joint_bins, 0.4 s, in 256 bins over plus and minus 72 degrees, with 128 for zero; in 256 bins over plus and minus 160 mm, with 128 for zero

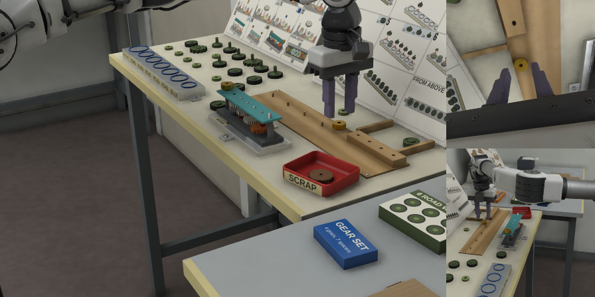R joints -40 94 92 76 85 89 37, 850 15 46, 0 -1 -100, -96 -29 1, 34. Torso joints 568. Camera 479 -1053 508, 13 89 -43, 98 -17 -6

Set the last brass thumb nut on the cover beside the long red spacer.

128 126 130 130 131 125 126 80 128
